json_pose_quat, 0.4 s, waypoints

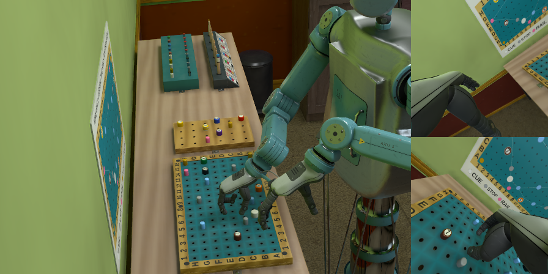R 442 -34 76, 6 -2 -100, 96 -28 6, 19, tips 15 23 125, 15 70 126, 6 44 73. L 416 344 328, 0 0 -100, -100 0 0, 96, tips 15 12 123, 21 -106 124, 4 -106 125. Base. Camera 815 1382 1189, -18 -84 -51, -97 25 -6
{"right": {"position": [0.442, -0.034, 0.076], "rotation": [0.024, 0.801, 0.598, 0.019], "gripper": 0.019, "thumb": [0.015, 0.023, 0.125], "index": [0.015, 0.070, 0.126], "middle": [0.006, 0.044, 0.073]}, "left": {"position": [0.416, 0.344, 0.328], "rotation": [0.001, 0.707, -0.707, 0.000], "gripper": 0.096, "thumb": [0.015, 0.012, 0.123], "index": [0.021, -0.106, 0.124], "middle": [0.004, -0.106, 0.125]}, "base": [0.000, 0.000, 0.000]}

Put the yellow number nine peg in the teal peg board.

{"right": {"position": [0.427, -0.183, 0.076], "rotation": [0.023, 0.769, 0.639, 0.021], "thumb": [0.015, 0.022, 0.125], "index": [0.015, 0.070, 0.125], "middle": [0.007, 0.044, 0.074]}}
